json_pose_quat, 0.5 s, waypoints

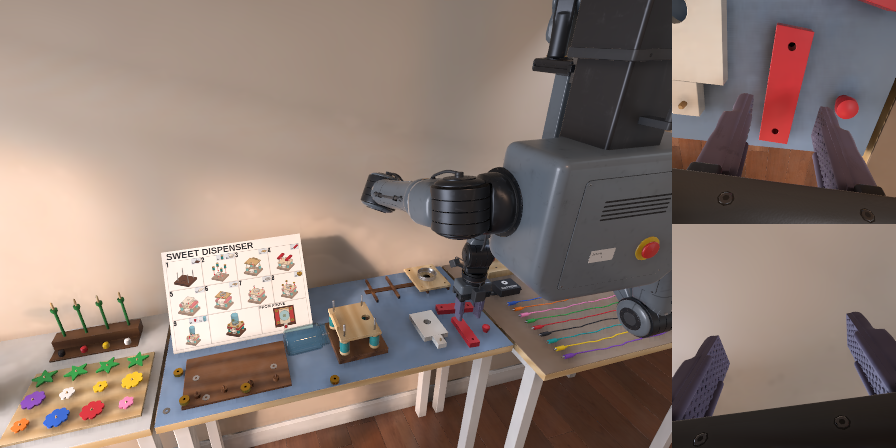R 513 -245 472, 95 6 30, 10 87 -49, 94. L 264 35 75, 0 0 -100, -3 -100 0, 48. Base. Camera -555 608 845, 88 -19 -44, -22 -98 -2
{"right": {"position": [0.513, -0.245, 0.472], "rotation": [0.785, -0.176, 0.563, -0.189], "gripper": 0.094}, "left": {"position": [0.264, 0.035, 0.075], "rotation": [0.001, -1.000, 0.013, 0.000], "gripper": 0.048}, "base": [0.000, 0.000, 0.000]}

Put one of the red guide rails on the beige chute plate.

{"left": {"position": [0.263, 0.036, 0.015], "rotation": [0.000, -1.000, 0.017, 0.000]}}
